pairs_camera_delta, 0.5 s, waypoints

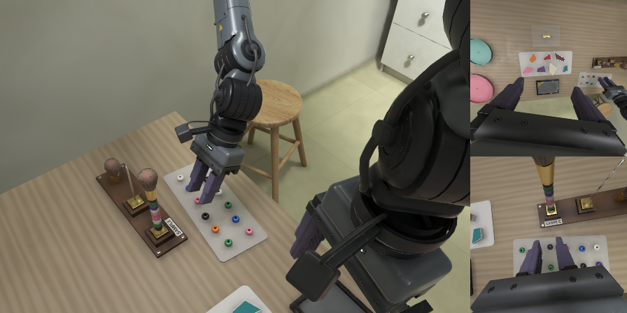R -68 70 866, -36 83 43, -63 -55 54, 30. L 95 128 412, -17 65 74, -44 -72 53, 94. Base. Camera 759, 0 -70 -71

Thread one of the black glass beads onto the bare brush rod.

R: position x=+2 y=+50 z=+48 rotation rx=-0.2 ry=+0.2 rz=+0.8 | L: position x=+0 y=+0 z=+0 | base forward=+0 left=+0 turn_left=+0.0
